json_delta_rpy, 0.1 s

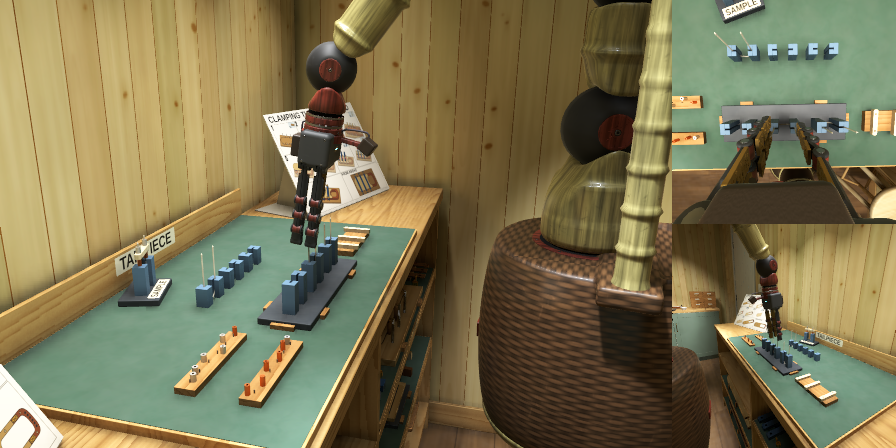R 481 153 132, 15 2 -99, 18 -98 1, 41. Camera 16 1031 444, 41 -87 -29, -90 -43 0

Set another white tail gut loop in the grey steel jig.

{"arm": {"position": {"x": 0.1, "y": -0.1, "z": -2.9}, "grip": 0.24}}
